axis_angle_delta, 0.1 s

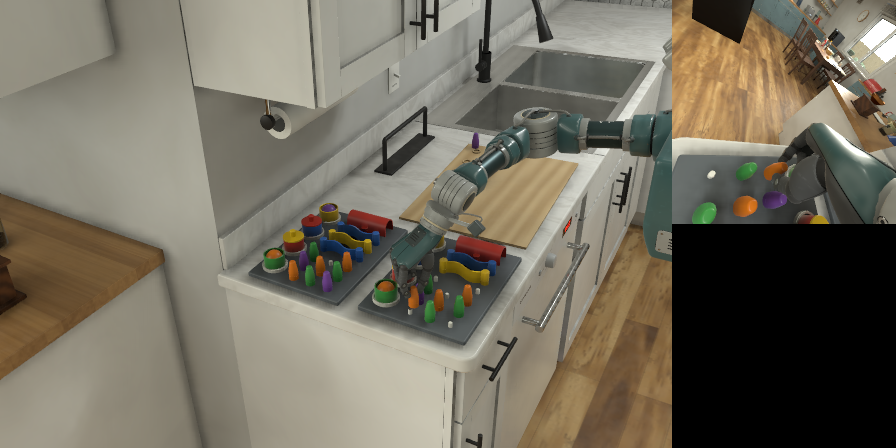R 501 278 74, 1 0 -100, 50 87 1, 6, tips 15 32 124, 16 60 126, 7 45 63, -10 43 56, -22 41 51. Base. Camera -31 1332 955, 48 -71 -52, -84 -53 -5

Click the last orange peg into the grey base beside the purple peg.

position: 0.3 0.2 0.0; gripper: 0.0; thumb: 0.2 1.2 -0.4; index: 0.1 -1.2 -0.3; middle: 0.0 0.0 0.0; ring: 0.0 0.0 0.0; little: 0.0 0.0 0.0
